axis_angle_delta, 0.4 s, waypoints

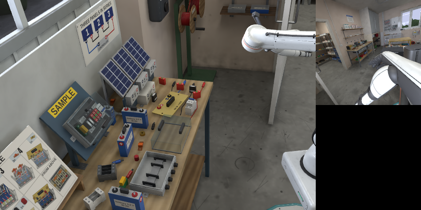R 115 -374 433, -27 -70 -66, -96 21 18, 136, tips 21 -15 175, 30 149 177, 6 149 178, -18 150 173, -40 147 146. Base. Camera 694 906 1102, 1 -81 -58, -99 5 -9

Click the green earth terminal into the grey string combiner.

position: 0.4 -0.4 -0.2; rotation: 0.50 0.66 -0.56 0.4; index: 0.0 0.0 0.0; middle: 0.0 0.0 0.0; ring: 0.0 0.0 0.0; little: 0.0 0.0 0.0
base: 7.0 -6.7 0.0
